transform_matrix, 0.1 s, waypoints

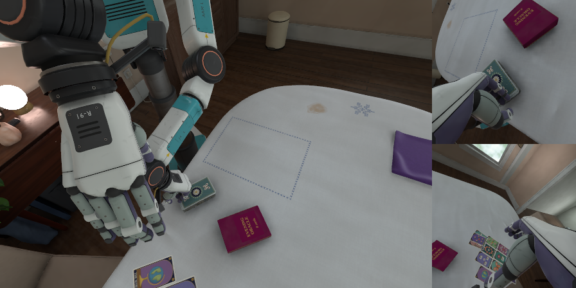R 633 14 414, 0 0 -100, 100 0 0, 93, tips 15 -10 122, 21 103 119, 4 105 123, -13 105 119, -28 101 98. L 487 -32 48, -1 -43 -90, 22 -88 42, 15, tips 16 -32 122, 24 -63 122, 7 -63 123, -9 -32 78, -18 -33 71. Camera 773 94 659, -60 8 -80, 27 96 -10
right matrix: 0.000 1.000 -0.001 0.633 1.000 0.000 0.000 0.014 0.000 -0.001 -1.000 0.414; gripper: 0.093; thumb: 0.015 -0.010 0.122; index: 0.021 0.103 0.119; middle: 0.004 0.105 0.123; ring: -0.013 0.105 0.119; little: -0.028 0.101 0.098
left matrix: 0.976 0.219 -0.007 0.487 0.194 -0.880 -0.434 -0.032 -0.101 0.422 -0.901 0.048; gripper: 0.015; thumb: 0.016 -0.032 0.122; index: 0.024 -0.063 0.122; middle: 0.007 -0.063 0.123; ring: -0.009 -0.032 0.078; little: -0.018 -0.033 0.071

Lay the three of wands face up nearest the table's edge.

right matrix: 0.000 1.000 0.000 0.632 1.000 0.000 0.000 0.013 0.000 0.000 -1.000 0.414
left matrix: 0.977 0.213 -0.012 0.486 0.187 -0.883 -0.430 -0.026 -0.102 0.418 -0.903 0.047; gripper: 0.016; thumb: 0.015 -0.033 0.121; index: 0.023 -0.063 0.123; ring: -0.009 -0.031 0.078
